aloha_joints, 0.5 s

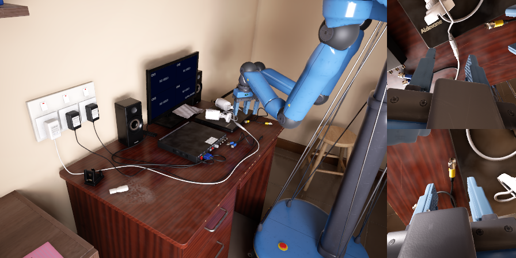R joints -12 6 107 6 -111 -70, 453 -113 78, 1 10 -99, 100 -10 0, 48. L joints -30 13 103 0 -111 -7, 462 -1 109, 8 -5 -100, -59 -81 -1, 48. Torso joints 656. Base. Camera -55 1230 708, 48 -74 -48, -83 -56 3
[-0.516, 0.224, 1.802, 0.000, -1.930, -0.115, 0.52, -0.212, 0.098, 1.866, 0.104, -1.929, -1.222, 0.51, 0.656, 0.000, 0.000, 0.000]

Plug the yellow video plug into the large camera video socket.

[-0.481, 0.452, 1.521, -0.056, -1.924, -1.048, 0.52, -0.212, 0.098, 1.866, 0.104, -1.929, -1.222, 0.51, 0.656, 0.000, 0.000, 0.000]
